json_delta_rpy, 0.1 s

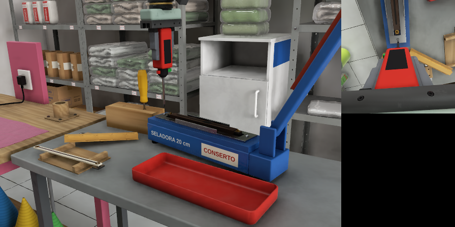R 631 -266 1053, -1 0 -100, -91 41 0, 42. Base. Camera -240 -616 1169, 89 34 -29, 35 -94 -3

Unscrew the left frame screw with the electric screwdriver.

{"arm": {"position": {"x": 0.5, "y": 0.0, "z": -7.0}, "grip": 0.29}}
